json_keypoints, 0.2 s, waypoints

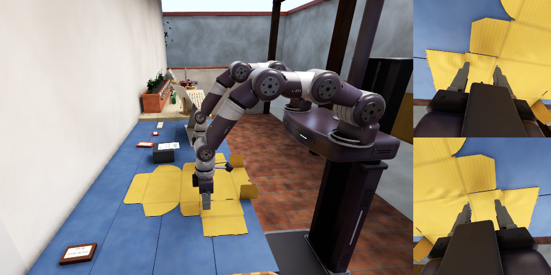R 544 -164 826, 0 8 -100, 1 -100 -8, 56. L 546 163 824, -1 -8 -100, 0 -100 8, 56. Base. Camera 582 789 1344, -6 -92 -39, -100 7 -1
{"right": {"points": [544.3, -172.9, 945.2, 543.7, -125.7, 828.5, 544.4, -201.5, 822.6]}, "left": {"points": [547.0, 172.3, 943.9, 545.8, 124.8, 827.4, 545.5, 200.6, 821.3]}, "base": [0.0, 0.0, 0.000]}

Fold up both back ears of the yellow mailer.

{"right": {"points": [587.0, -188.8, 935.8, 587.4, -142.1, 818.9, 588.0, -217.9, 813.3]}, "left": {"points": [589.6, 187.7, 933.6, 589.4, 140.7, 816.8, 589.1, 216.4, 811.0]}}
